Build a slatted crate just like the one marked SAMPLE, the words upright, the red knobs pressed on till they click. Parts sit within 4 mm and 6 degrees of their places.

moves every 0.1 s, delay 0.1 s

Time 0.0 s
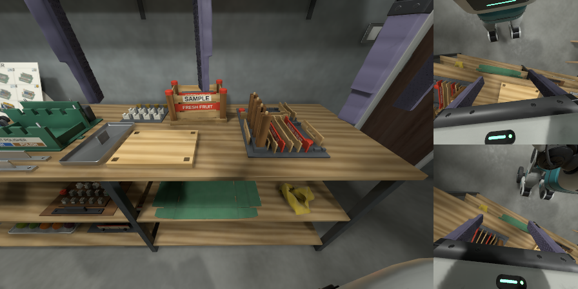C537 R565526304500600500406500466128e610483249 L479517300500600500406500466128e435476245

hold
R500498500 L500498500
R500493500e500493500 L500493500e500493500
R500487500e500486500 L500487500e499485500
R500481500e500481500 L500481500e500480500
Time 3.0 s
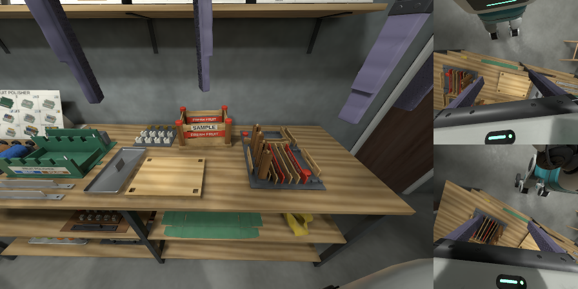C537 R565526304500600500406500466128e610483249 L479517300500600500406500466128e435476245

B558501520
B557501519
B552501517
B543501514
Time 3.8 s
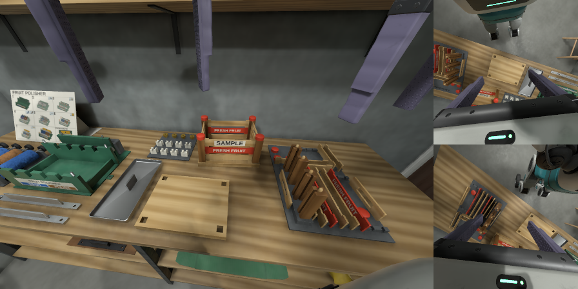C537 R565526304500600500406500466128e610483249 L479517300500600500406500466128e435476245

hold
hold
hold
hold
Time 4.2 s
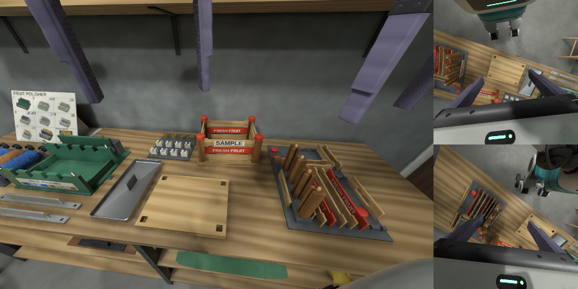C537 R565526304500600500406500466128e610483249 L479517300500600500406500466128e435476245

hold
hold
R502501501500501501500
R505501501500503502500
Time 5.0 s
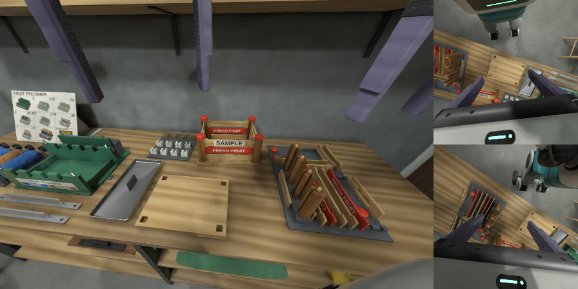C537 R571528305493600501403494476128e616489248 L479517300500600500406500466128e435476245

R519511503499509508500
R519515503499510508500
R517518504498510509500
R515521505497509509500
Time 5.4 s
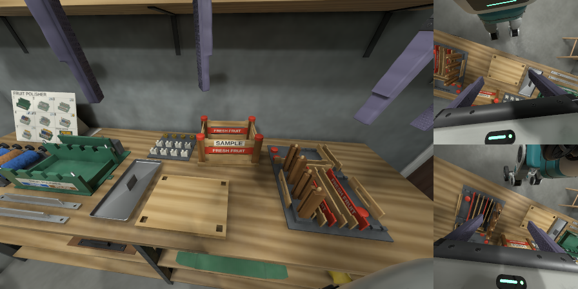C537 R579534306479598502403479491128e625502246 L479517300500600500406500466128e435476245

R511524506496509509500e517535507
R505527508496508509500e517541511
R499529509495506509500e513540516
R493529510494504508500e509539521
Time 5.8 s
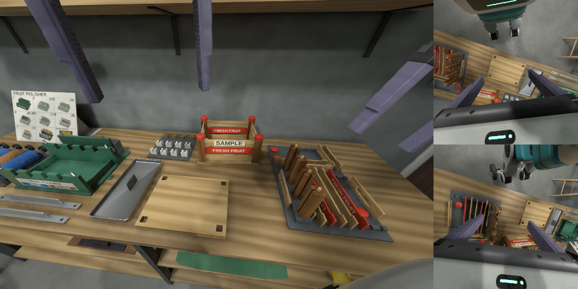C537 R581546309465593499407465504128e632519250 L479517300500600500406500466128e435476245

R487529512494502506500e505536525
R480527513494500504500e500533532
R474524512495498503500e496529536
R471521512496497501500e493523537
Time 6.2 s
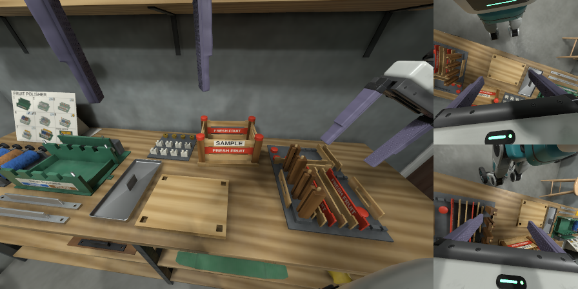C537 R573558315457590490410458508128e633534263 L479517300500600500406500466128e435476245

R469517512497496498500
R467514511498496496500e483512539
R467511509499496494500e482505537 Le499500500
R469507508500495493500e481497534 Le500501500
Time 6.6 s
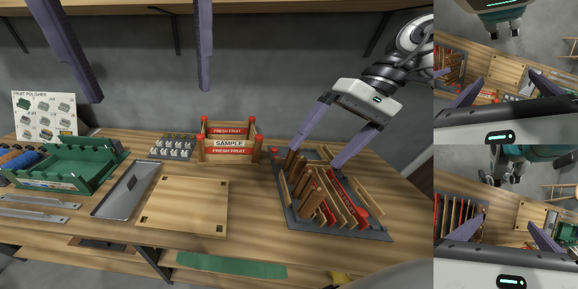C537 R559565320463592484407464504128e626540281 L479517300500600500406500466128e435476245

R471503508502496491500e479492532
R474502507504497490500e479488528
R478501507505497490500e481486523
R481499506505497491500e482484519
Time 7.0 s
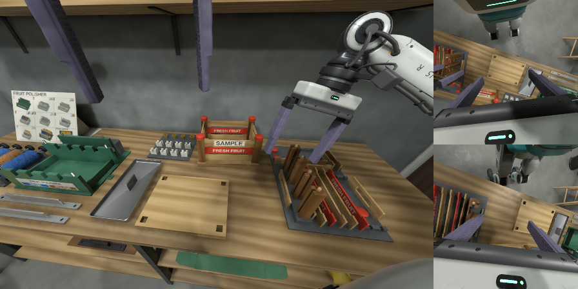C537 R547566323479597487402478497128e617535294 L479517300500600500406500466128e435476245

R485498506505498491500e482482516
R488497506506499491500e484481512
R491497505506500492500e486483509
R493497504505500493500e488485507
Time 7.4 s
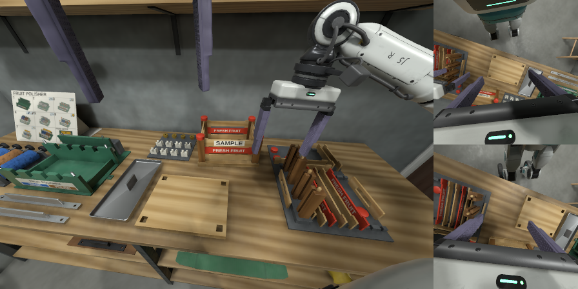C537 R541565326493600495400493494128e609526300 L479517300500600500406500466128e435476245

R495497504504500494500e491488505
R497498503504500496500e493491503
R498499502502500498500
R499499501501500499500
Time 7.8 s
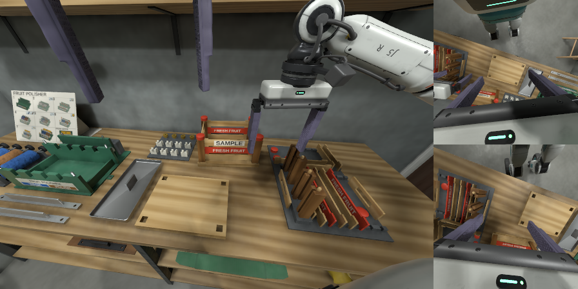C537 R540564327500600500400500494128e606522302 L479517300500600500406500466128e435476245

hold
hold
R508504504500501500460 L492504497
R517509510500502500460 L482509494
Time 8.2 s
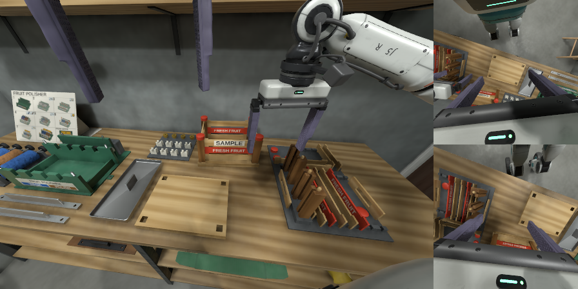C537 R541564328500600500400500494128e606523301 L477518300500600500406500466128e433476244

R528515516500504500460 L470514490
R536519520500505500500 L461518487e459501482
R541522522500506500500 L455520485e457503478
R543522524500506500460 L453520484e458507478
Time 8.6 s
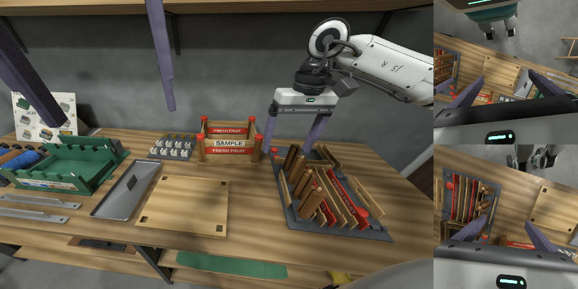C537 R556572336500600500400500502090e615529295 L461526294500600500406500466128e416477237

R542522524500506500464 L453521484e459511478
R539521522501505499500 L453522485e461514478
R534518518501504499500 L453522484e464516477
R526514515501504500500 L453521484e466518476
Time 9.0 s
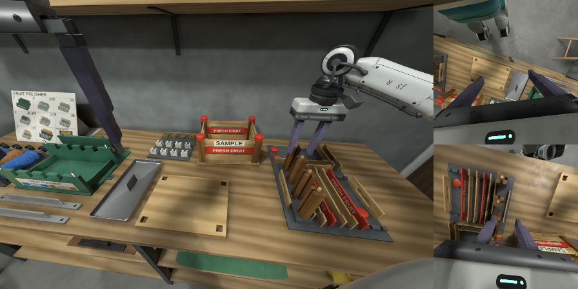C537 R573582345499600499400500509054e620534290 L440535287500600501406501466128e398483226

R518509511 L453521484e468520476
R511505506501502499500 L453521484e471522476
R505503503 L452522484e473524476
L452521484e475525475
